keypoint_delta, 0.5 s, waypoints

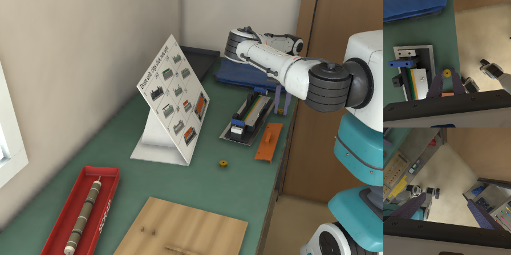R 788 461 1175, 0 100 0, 96 0 28, 128. L 339 761 1265, 0 100 0, 94 0 -33, 22. Base. Camera 782, 0 55 83, 100 -1 0

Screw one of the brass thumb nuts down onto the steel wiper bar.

R500500500 L496443502480501518520501482 B500500500
